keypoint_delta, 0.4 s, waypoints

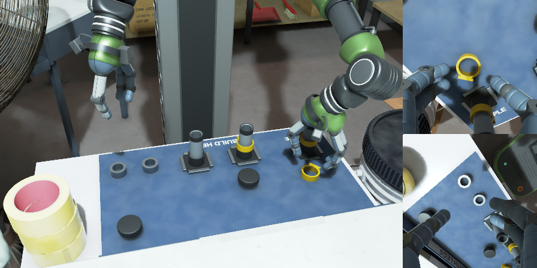R -176 465 682, 0 100 0, 34 0 94, 52, tips 0 -35 146, 12 34 147, -12 34 147. L 254 596 666, 0 100 0, -88 0 47, 53, tips 0 35 145, 12 -35 147, -12 -34 146. Base. Camera 663, 0 63 78, 100 0 0

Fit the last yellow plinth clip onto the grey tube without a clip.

R500500500499500495502500504t500500500i500500500m500500500 L501518499504501498496501502t500499499i500500500m500500500
